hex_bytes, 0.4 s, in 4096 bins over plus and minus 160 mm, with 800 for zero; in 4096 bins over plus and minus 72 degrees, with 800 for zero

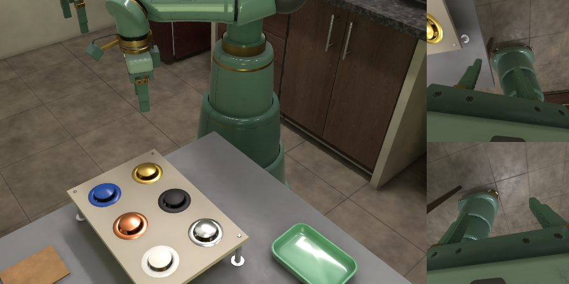R -384 519 1144, 0 100 0, -59 0 81, 110. L -152 530 780, 0 100 0, -28 0 96, 58. Base. Camera 1481, 0 64 77, 100 -1 0

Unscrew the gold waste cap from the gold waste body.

80080080080080080000086F46981B7FE7FD9A3788800800800
